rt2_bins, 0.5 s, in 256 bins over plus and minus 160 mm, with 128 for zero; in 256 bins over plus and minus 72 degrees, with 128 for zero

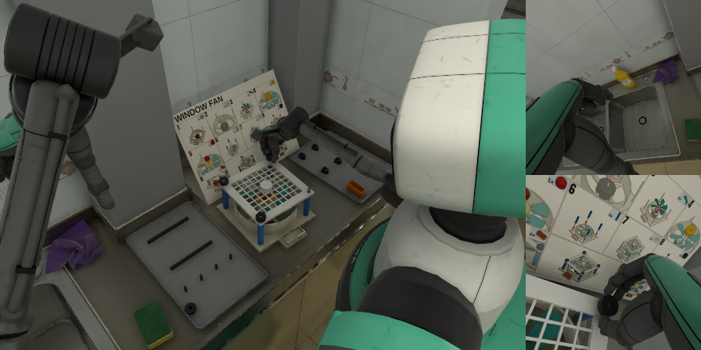R 499 -486 909, 1 -1 -100, 81 -59 1, 27, tips 14 25 124, 24 66 125, 6 67 125, -10 43 56, -22 42 51. L 423 172 1387, 0 0 -100, -100 0 0, 96, tips 15 12 123, 21 -106 124, 4 -106 125, -13 -107 122, -28 -104 102. Base. Camera 59 357 1719, 35 -64 -69, -87 -49 1

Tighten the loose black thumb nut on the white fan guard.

0 128 128 128 128 128 202 237 129 133 128 128 124 128 128 123 129 128 125 136 128 126 135 128 128 128 128 128 128 0 128 128 128 128 128 128 128 128 128 128 128 128 128 128 128 128 128 128
